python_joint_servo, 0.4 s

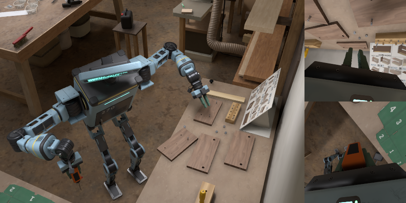R joints 125 80 -84 117 97 -101 -142, 406 -416 1004, 1 0 -100, 0 -100 0, 42. L joints 123 116 -104 129 68 -41 21, 397 519 937, 71 0 -70, -1 100 0, 18. Torso joints 401. Base. Camera 1403 -545 2312, -62 40 -68, 58 82 -5
right.servo_j([2.184, 1.402, -1.468, 2.048, 1.697, -1.767, -2.482])
right.gripper.move(0.042)
left.servo_j([2.141, 2.029, -1.809, 2.257, 1.180, -0.717, 0.374])
left.gripper.move(0.018)
torso.move(0.401)
base.move(0.000, 0.000, 0.000)

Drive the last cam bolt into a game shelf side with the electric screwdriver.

right.servo_j([2.187, 1.398, -1.466, 2.050, 1.699, -1.771, -2.477])
right.gripper.move(0.032)
left.servo_j([2.140, 2.029, -1.811, 2.252, 1.185, -0.713, 0.367])
base.move(0.002, 0.025, 0.013)
